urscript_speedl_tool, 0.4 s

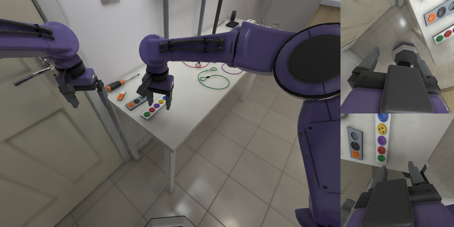R -40 423 406, 0 100 1, 96 1 -27, 60. L -277 387 375, 0 100 0, 100 0 7, 94. Camera 525, 0 77 64, 100 0 0

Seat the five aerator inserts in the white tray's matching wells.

speedl(in_tool([-0.017, 0.181, -0.075, 0.00, 0.00, 0.00]), a=5) # right
rq_move(93) # right
speedl(in_tool([0.000, 0.000, 0.000, 0.00, 0.00, 0.00]), a=5) # left
rq_move(0) # left
